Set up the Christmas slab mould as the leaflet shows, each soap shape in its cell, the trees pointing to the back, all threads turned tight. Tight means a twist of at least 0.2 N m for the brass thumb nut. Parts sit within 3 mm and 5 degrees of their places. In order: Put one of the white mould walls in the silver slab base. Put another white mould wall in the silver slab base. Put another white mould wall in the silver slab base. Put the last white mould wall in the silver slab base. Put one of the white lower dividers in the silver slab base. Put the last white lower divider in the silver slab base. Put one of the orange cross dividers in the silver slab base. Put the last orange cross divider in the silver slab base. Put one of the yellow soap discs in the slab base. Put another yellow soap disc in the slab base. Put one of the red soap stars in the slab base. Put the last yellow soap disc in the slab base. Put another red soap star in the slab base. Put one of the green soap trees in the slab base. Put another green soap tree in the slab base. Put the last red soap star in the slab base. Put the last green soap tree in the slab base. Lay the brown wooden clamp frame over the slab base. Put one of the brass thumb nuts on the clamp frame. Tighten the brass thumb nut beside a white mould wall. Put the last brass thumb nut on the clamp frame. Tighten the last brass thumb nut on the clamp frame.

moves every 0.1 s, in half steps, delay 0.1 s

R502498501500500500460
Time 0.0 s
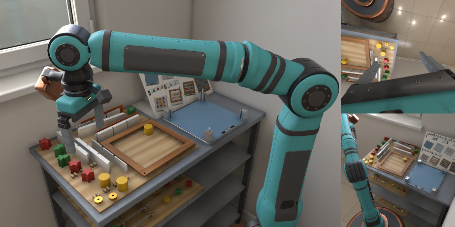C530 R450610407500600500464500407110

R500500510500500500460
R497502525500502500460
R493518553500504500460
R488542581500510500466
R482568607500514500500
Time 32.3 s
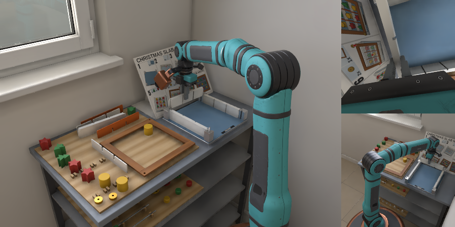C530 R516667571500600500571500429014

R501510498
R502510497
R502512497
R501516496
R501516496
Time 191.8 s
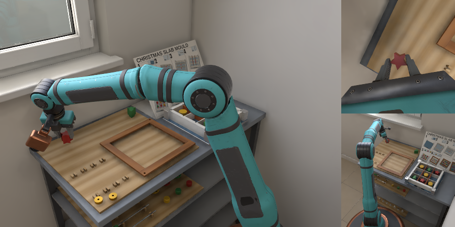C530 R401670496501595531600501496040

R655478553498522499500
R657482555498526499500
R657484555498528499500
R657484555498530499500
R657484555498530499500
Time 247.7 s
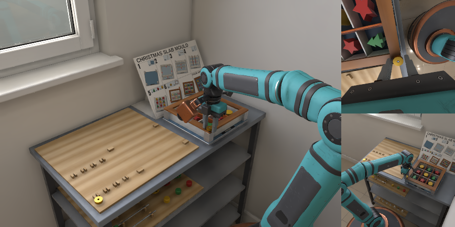C530 R540669509500600501576500435034

hold
R501498498500546500482
R501498498499590502500
R501498498499626502500
R501498498500634500500
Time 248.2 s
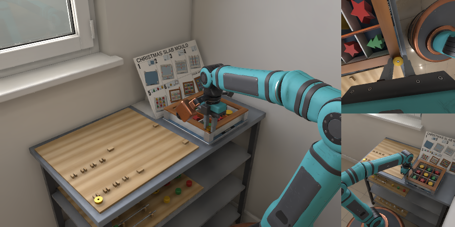C530 R540669509500600500562500422025

R501498498500636500500
R501498498500636500500
R501500498500636500500
R501500498500636500500
R501500498501636498500
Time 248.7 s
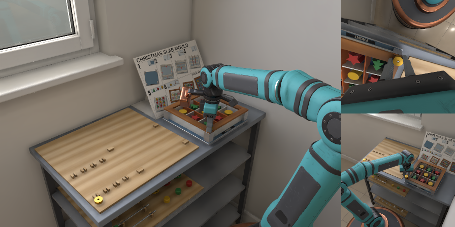C530 R540669509500600500468500405025

R501500498501636498500
R501500498501636498500
R501500498500636500500
R501500498500636500500
R501500498500636500500
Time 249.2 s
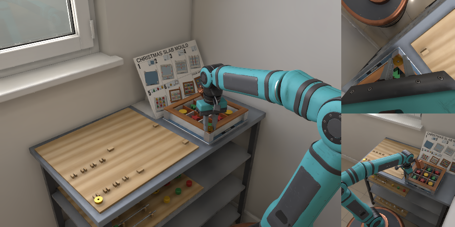C530 R540669509500600500403500477025

R501500498501636498500
R501500498501636498500
R501500498498636499500
R501500498498636499500
R501500498497636501500
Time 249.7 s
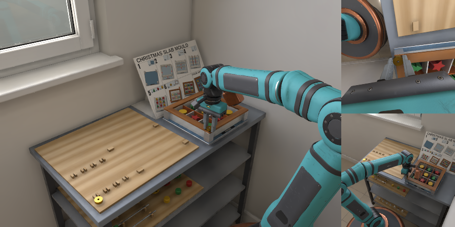C530 R540669509500600501429500571025

R501500498500636500500
R501500498500636500500
R501500498500636500500
R501500498499636502500
R501500498499632502500
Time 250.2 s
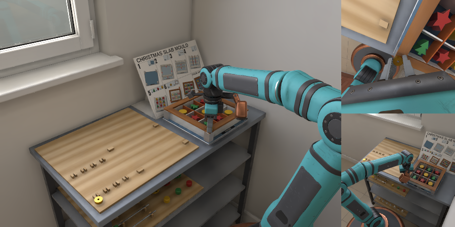C530 R540669509500600501522499598025

R501500498499600502500
R501498498499552502510
R501498498499482502509
R501498498500422500500
R503498499500382500500
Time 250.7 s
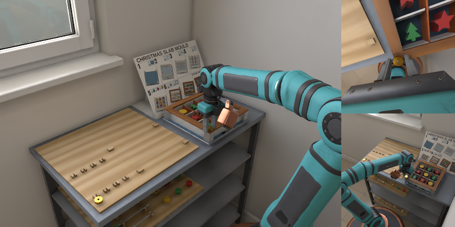C530 R540670509500600500574500568034

R501498498500368500500
R501498498500364500500
R501498498500364500500
R501498498500364500500
R503498499500364500500
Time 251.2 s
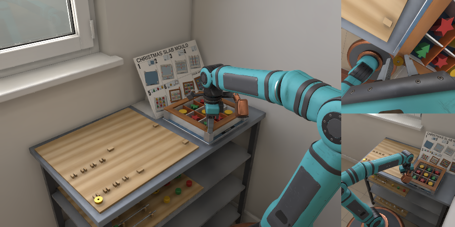C530 R540670509500600500490500599034

R501498498502364501500
R503498499502364501500
R501498498502364501500
R501498498502364501500
R501498498500364500500
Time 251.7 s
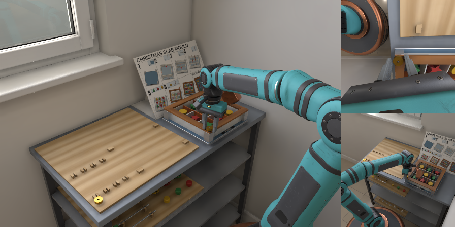C530 R540670509500600500410500544034

R501498498500364500500
R503498499500364500500
R503498499502364501500
R503498499501366503500
R501498498499366502500
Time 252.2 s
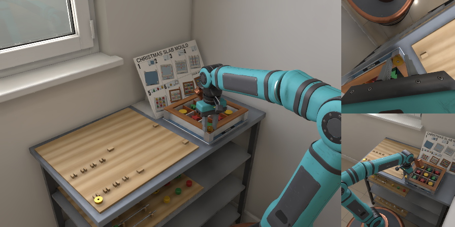C530 R540670509501600500415501447034

R500498500499364502500
R500498500500364500500
R501498498500364500500
R501498498500364500500
R501498498499364502500
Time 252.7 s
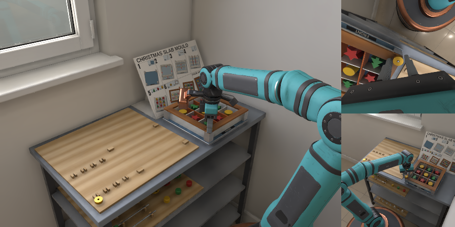C530 R540670509500600500499500400034

R503498499499364502500
R503498499500394500500
R503498499500436500500
hold
hold
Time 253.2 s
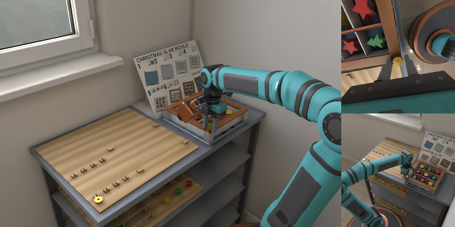C530 R540669509500600501576500435034

hold
R501498498500508500482
R501498498500546500500
R501498498500588500500
R501498498500622500500
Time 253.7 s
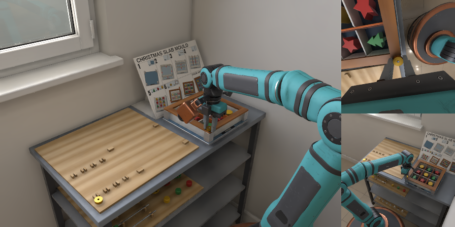C530 R540669509500600500573500432026

R501498498500634500500
R501498498500636500500
R501498498500636500500
R501498498500636500500
R501498498500636500500
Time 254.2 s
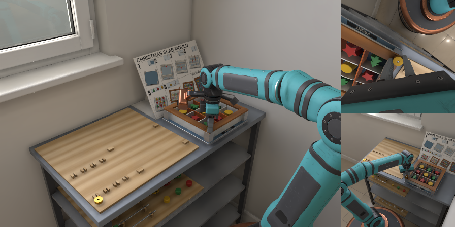C530 R540670509500600500487500401025

R500498500500636500500
R500498500500636500500
R500498500500636500500
R500498500501636498500
R501498498501636498500
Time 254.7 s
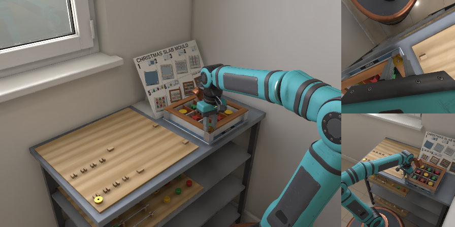C530 R540670509500600499409500458025

R501498498501636498500
R501498498500636500500
R501498498500636500500
R501498498500636500500
R501498498500636500500
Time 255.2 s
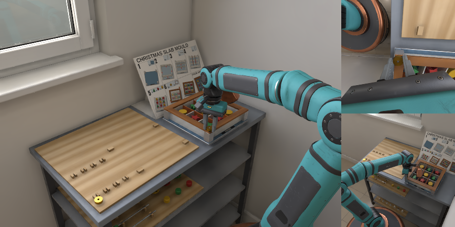C530 R540670509500600500416500555025

R501498498500636500500
R501498498500636500500
R501498498500636500500
R501498498500636500500
R501498498499636502500
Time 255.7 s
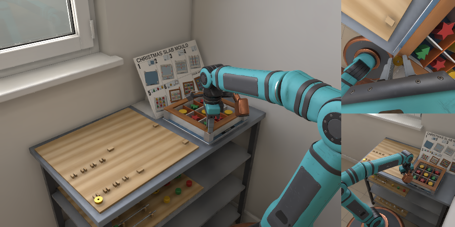C530 R540670509500600500502500600025

R501498498499632502500
R501498498499598502500
R501498498499552502510
R501498498500482500508
R501498498500424500500
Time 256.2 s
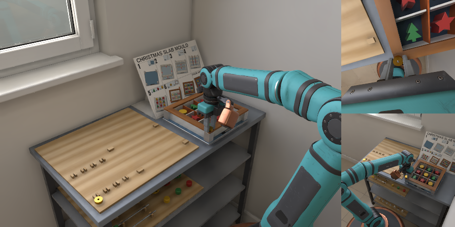C530 R540670509500600500575500566026

R501498498500382500500
R501498498500368500500
R501498498500364500500
R501498498500364500500
R503498499500364500500
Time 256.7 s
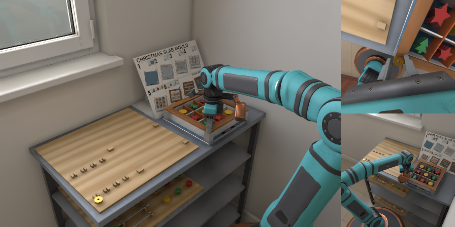C530 R540670509500600500510500599033

R503498499500364500500
R503498499500364500500
R501498498500364500500
R501498498502364501500
R501498498502364501500
